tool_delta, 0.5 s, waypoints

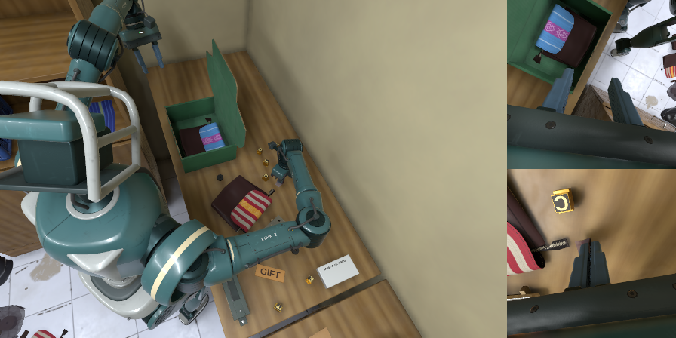R 188 921 534, 1 100 -1, 64 0 77, 1. L -284 611 767, 26 90 -34, -80 0 -61, 46. Base. Camera 965, 7 85 53, 100 -8 0

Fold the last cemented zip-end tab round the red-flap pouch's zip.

R504497518500502496499 B500500500
